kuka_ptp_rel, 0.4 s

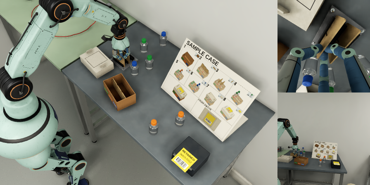R joints -2 33 94 0 45 -5, 525 18 69, 1 0 -100, 99 13 1, 2, tips 0 -11 147, 8 5 146, -5 4 147. Torso joints 287. Base. Camera -41 -926 1217, 35 48 -80, 80 -60 -1

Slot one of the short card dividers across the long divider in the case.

PTP_REL {A1 0.00, A2 -0.20, A3 -0.01, A4 0.00, A5 0.21, A6 -0.01}
GRIP(39.4)
SET_thumb({thumb_x 0.0, thumb_y 19.2, thumb_z -15.9})
SET_index({index_x -20.9, index_y -12.7, index_z -25.2})
SET_middle({middle_x 21.6, middle_y -13.1, middle_z -25.1})
